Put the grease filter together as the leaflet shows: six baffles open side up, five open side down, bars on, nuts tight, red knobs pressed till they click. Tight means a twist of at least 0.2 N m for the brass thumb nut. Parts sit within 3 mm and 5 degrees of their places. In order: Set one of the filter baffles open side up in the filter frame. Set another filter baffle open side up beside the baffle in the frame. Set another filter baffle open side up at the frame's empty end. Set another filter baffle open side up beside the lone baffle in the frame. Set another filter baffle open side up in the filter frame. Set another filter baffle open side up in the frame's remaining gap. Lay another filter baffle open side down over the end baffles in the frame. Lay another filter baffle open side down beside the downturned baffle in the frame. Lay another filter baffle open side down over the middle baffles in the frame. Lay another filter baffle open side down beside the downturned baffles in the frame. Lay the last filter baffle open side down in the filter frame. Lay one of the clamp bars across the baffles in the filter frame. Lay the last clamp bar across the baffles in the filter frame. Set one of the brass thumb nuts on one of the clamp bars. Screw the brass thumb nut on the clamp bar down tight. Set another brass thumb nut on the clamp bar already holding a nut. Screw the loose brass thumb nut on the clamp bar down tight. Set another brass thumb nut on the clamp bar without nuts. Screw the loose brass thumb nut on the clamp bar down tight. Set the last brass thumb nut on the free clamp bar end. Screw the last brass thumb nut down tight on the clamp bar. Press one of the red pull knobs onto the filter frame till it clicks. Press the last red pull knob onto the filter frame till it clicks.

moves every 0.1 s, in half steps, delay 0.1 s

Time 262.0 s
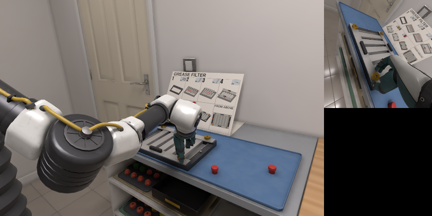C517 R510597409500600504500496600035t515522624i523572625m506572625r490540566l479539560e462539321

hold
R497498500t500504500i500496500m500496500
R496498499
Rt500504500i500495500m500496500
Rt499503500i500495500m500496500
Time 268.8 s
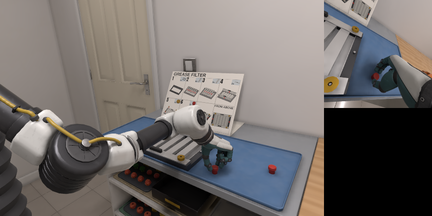C517 R537602397500600500587500549028t515526624i524569625m507569625r490541566l478539560e457546329

hold
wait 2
Rt500505500i500495500m500495500
hold
Rt500505500i500494500m500494500
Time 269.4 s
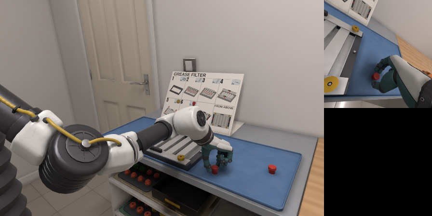C517 R537602397500600500587500549023t515528624i523566626m507566626r490541566l478539560e457546329

Rt500504500i500494500m500494500
Rt500504500i500494500m500494500
Rt499500500i500498500m500499500
Rt500507498i500497499m499497498r500500499l501500499
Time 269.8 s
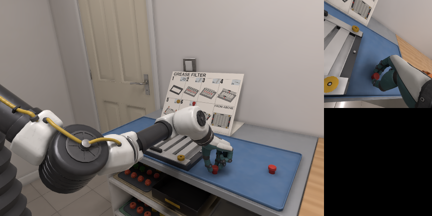C517 R537602397500600500587500549018t515529625i524561626m507562626r490541566l478539560e457546329

Rt501514496i499495498m499494497r500500497l501500497
R497496500t502519494i499493497m499492496
R497488500i498492497r500500497l501500497
R497476500t501512497i499493498m500493498r500500497
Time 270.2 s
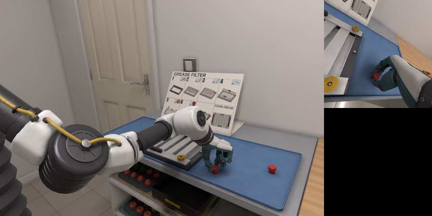C517 R537602397500600500587500549015t515531624i524561625m506561625r490540563l479539557e458546328

R497458500r500500497l500500498
R496448501500498500500r500500497l500500498
R496450518500492500500i499494498m500493497r500500497l500500498
R493462541500484500500
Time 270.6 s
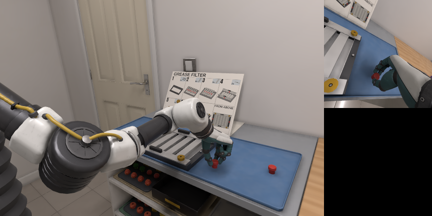C517 R537593398500600500586500552015t515530624i524560625m506561626r490540559l479540554e460543326

R491478568499474501500t501513496r500501498l500501498
R489492585499468501500
R489502582500468500500t501514496r500501498l500501498
R489506568501472499500t501516496i498493498m500493497r499501499
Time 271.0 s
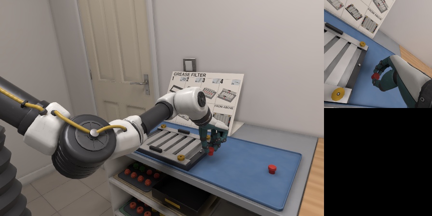C517 R536591412499600500575501566015t515530624i524560625m506561626r490541558l479540552e459544342

R491506551501480499500t502517494i498492497m500492496r499501499l500501499
R493504535501486499500t501515496i498493498m500492497r499501499
R496508516t501513496i499494498m500493497r500502499
R497512503500498500500
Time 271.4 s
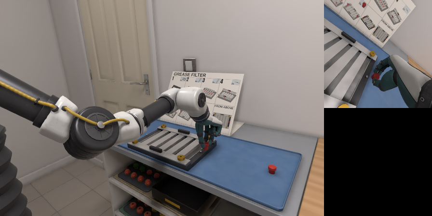C517 R535593422500600500565500576015t515531624i524561626m507561626r490542556l478542551e458544351

R497508497
hold
hold
hold
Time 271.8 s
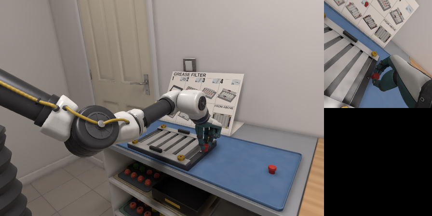C517 R535595422500600500565500576015t515531624i524561625m507561626r490543556l478542551e458544352

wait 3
R482496504t502519494i498491497m499490496
R469498508t503524492i498488496m499488495
R475504506t503524491m499488494
R490506501t502524491i498487496m499487494
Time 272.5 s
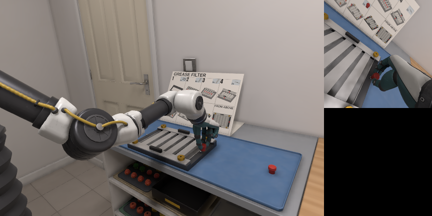C517 R531595423500600500565500576014t516531624i524560625m506561626r490543556l478542551e456546351

R496508499
R497510500
R497514497t502527489i497486494m500486493
R499512499t502526490i497487495m500487494
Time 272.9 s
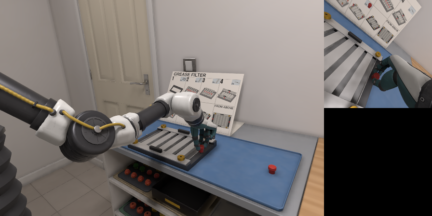C517 R531598423499600500565500576013t516531624i524560626m505561625r490543556l478542551e455546351

R499512499
R499518499t503530488i497487495m500486494
R499522499t503533486i497485494m500485493
R499526499t503534485i497484494
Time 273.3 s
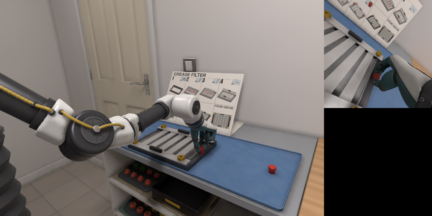C517 R531598423500600501565499576014t516531624i523559625m506560625r490543556l478542551e455546352

R499526499i497484493m499484492
R499522499
R499512499
R499502499
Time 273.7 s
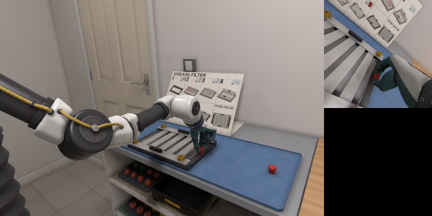C517 R531598423500600501565499576013t516531624i523559625m506560625r490543556l478542551e455546353

R499496499
R499492499
R499492499
hold
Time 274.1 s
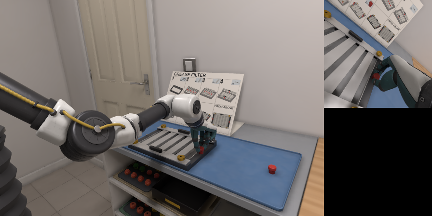C517 R531598423499600500565501576013t516531624i523559625m506560625r490543556l478542551e455546352

R499492499
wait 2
Rt501518494i499492497m500492496
Rt500501500i500499500m500499500
Rt500498500i500502500m500502500
Rt500496500i499504500m500504500
Rt500494500i500508500m500508500r500499502l500499501
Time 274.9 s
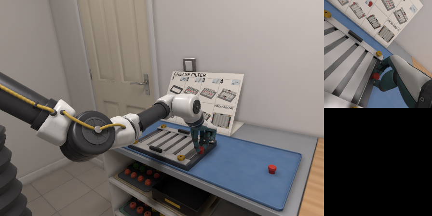C517 R531598423500600500565500576019t516527625i523562625m506562625r490543556l478542551e455546351

Rt499494499i500508500r500496504l501497503
Rt500498500i501505500r500499505l501498505
Rr500499503l500499503
R496492499r500501504l500500502
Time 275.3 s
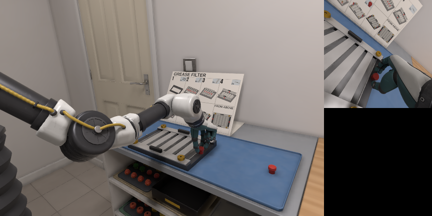C517 R531598423500600500565500576031t515523624i524569625m506569626r490541561l478539555e455546351

R496484499t500501500l500501503
R497470497r500501503
R497458497r500500502l501500502
R497462500m501500500
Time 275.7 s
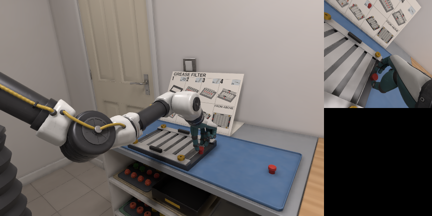C517 R531593423500600500565500576030t515524625i524569625m506569626r490542564l478540558e456546350

R497478500r500499501l500500501
Rr500499501l500500501
hold
hold
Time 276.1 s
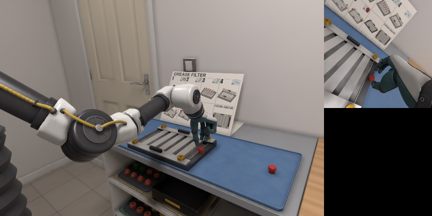C517 R531590423500600500565500576030t515524625i524569625m507569626r490541566l479539559e457545349

B502496500
B508486500
B517473500
B524462500
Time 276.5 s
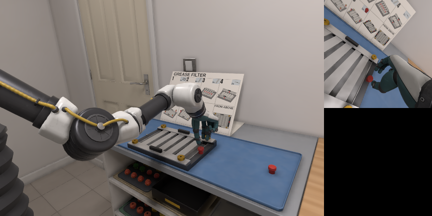C517 R538589424500600500565499576030t515524625i524569625m507569626r490540566l479539559e464545351

B527455499
B527455499
B524462500
B517473500
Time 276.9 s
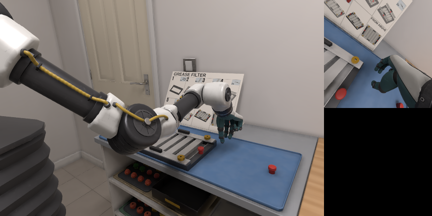C517 R560592428499600500565501576030t515524625i524569625m507569626r490540566l479539559e484545354

B507487500
hold
hold
hold
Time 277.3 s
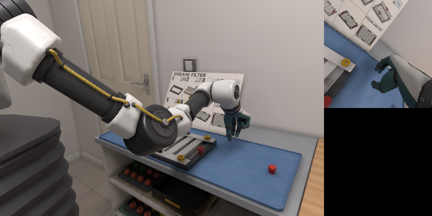C517 R560589428500600500565500576030t515524625i524569625m507569626r490540566l479539559e488546353

R506504500500500500500
hold
hold
hold
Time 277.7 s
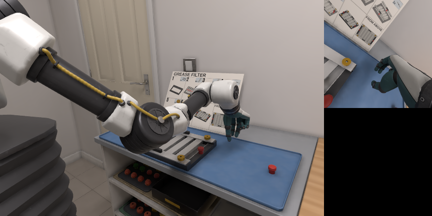C517 R562591428500600500565500576030t515524625i524569625m507569626r490540566l479539559e488545354

hold
hold
hold
R507500484500508500500
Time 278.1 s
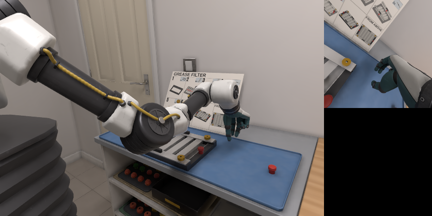C517 R562590428500600500565500576030t515524625i524569625m507569626r490540566l479539559e488545354

R518504468500518500500
R528504446500528500500
R535502431500536500500
R541496422500542500500
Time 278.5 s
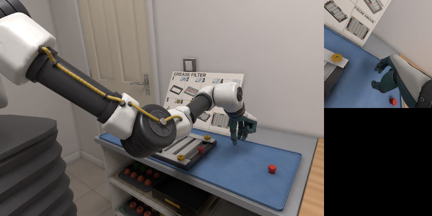C517 R569592416500600500581500559030t515524625i524569625m507569626r490540566l479539559e489545348

R543496421500544500500
R541498422500544500500
R540502427499542499500
R534504435499534499500
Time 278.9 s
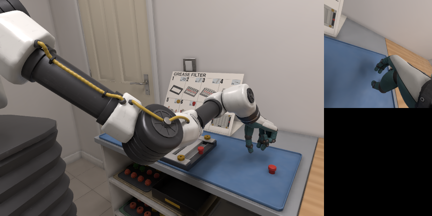C517 R578592400500600500595500532030t515524625i524569625m507569626r490540566l479539559e492543340

R527506448499528499500
R520504460500522500500
R513502473500516500500
R507498484
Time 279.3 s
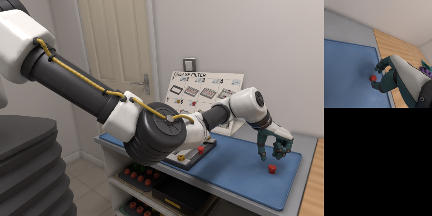C517 R583594392500600500598500518030t515524625i524569625m507569626r490540566l479539559e493541339

hold
hold
hold
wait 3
R496514499500502500500
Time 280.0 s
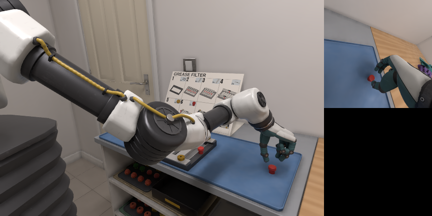C517 R583594392500600500598500518030t515524625i524569625m507569626r490540566l479539559e493541339

R494530497
R496534499
R497524500
R496514501
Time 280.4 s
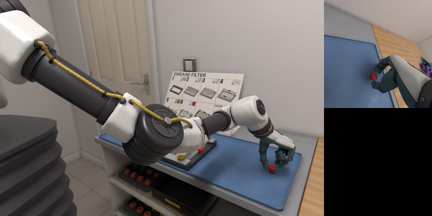C517 R582601392500600500599500517030t515524625i524569625m507569626r490540566l479539559e491543342

R496506499
hold
hold
R499496499
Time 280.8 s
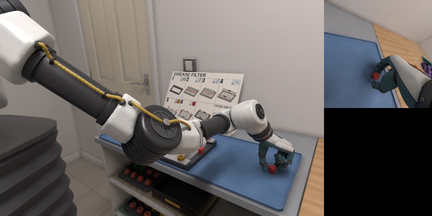C517 R582602392500600500599500517030t515524625i524569625m507569626r490540566l479539559e491544342

hold
hold
Rt500506500i500495500m500494500
hold
Rt500505500i500495500m500494500
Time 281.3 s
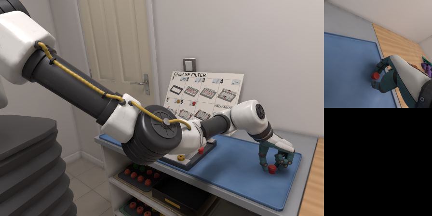C517 R583602392500600500599500517024t515527625i524567625m507566626r490540566l479539559e491544342

Rt500505500i500495500m500494500
Ri500495500m500497500
Rt499500500i500497500m500500499
Rt500507498i499498499m499496498
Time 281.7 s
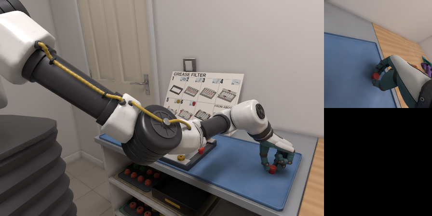C517 R583602392500600500599500517018t515529625i524562626m507562626r490540566l479539559e491544342

Rt501514496i499495498m499492497r500500497l500500497
R497494500l501500497
R497486500t501513496i499494498r500500497
R497476500r500500497l501501498
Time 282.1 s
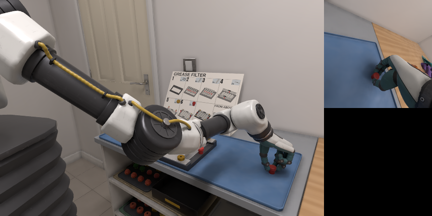C517 R583602392500600500599500517015t515531625i524562625m506561626r490540563l479539557e491544342

R496460499l501500498
R494448500500498500500r500500497l500500498
R483448511500492500500r500500497l500500498
R466460523500482500500
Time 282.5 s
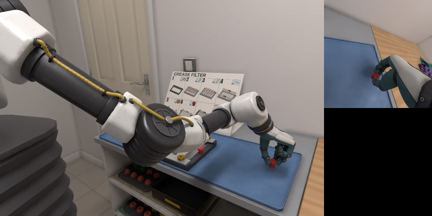C517 R582594392500600500598500518015t515531624i524562625m506561626r490540560l479540554e493541337

R446474539500470500500r500501498l500501498
R432482551500462500500t501514496i499494498m500493497
R421490559500456500500t501515496i499493498m500492497r499501498l500501498
R416494561500454500500t501517495i499492498m500491497r499501499
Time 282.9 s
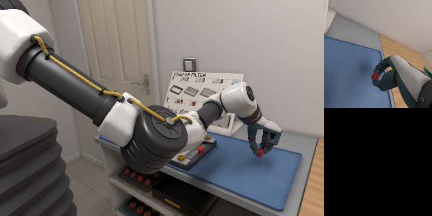C517 R571589401501600500592499540015t515531624i524562625m506561626r490541557l479541552e492542331

R415498565500452503500t501518494m499491496l500501499
R416496563500454503500r500502499
R416498563501454501500i498492497
R418498562500454500500
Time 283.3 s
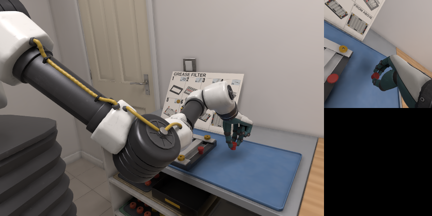C517 R551589416500600500570500572014t515532624i524561625m506561626r490543556l478542551e488547333

R418496562500454500500t501515496m500492497
R416496563501452501500t501513496i499493498m501493497
R418496562501454501500t501512496i499494498
R418496562500454500500
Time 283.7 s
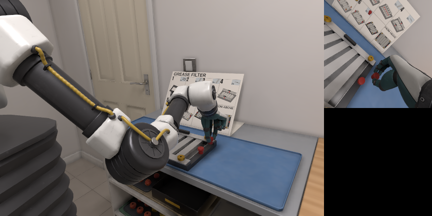C517 R536589428500600500545500589015t515531624i524561625m506561626r490543556l478542551e482553340

R418496562500454500500t501514496
R418498562500452500500
R416498563500452500500
R418496562500454500500
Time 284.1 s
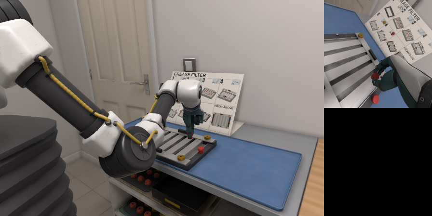C517 R519589441501600500512500599015t515531624i524561625m507561626r490543556l478542551e474557353

R416496561501454501500
R418498559501454501500
R418496562500454500500
R418496562500454500500
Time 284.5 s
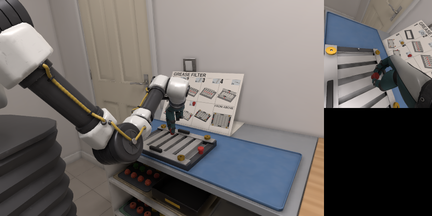C517 R499589456500600500474500597015t515531624i524561625m507561626r490543556l478542551e465557369

R421500559500456500500
R425504555500458500500
R435506545500464500500
R445508538500470500500
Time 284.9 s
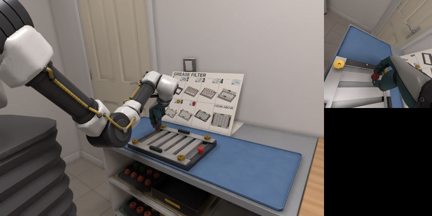C517 R485590467500600500448500586015t515531624i524561625m507561626r490543556l478542551e457553384

R458508528500478500500
R470506521500484500500
R486508508500492500500
R494512503
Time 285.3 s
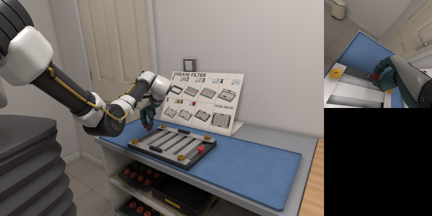C517 R478593473500600500436500577015t515531624i524561625m507561626r490543556l478542551e454550390

R497510497
R497502497
hold
hold
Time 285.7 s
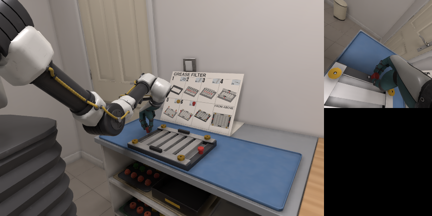C517 R477595473500600500436500577015t515531624i524561625m507561626r490543556l478542551e454551390

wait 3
R492496486t502522493i498490497m499490496
R486498477t503527489i498487495m499487494
R489502480t503527489
R493506493t503527489i498486495m499486494
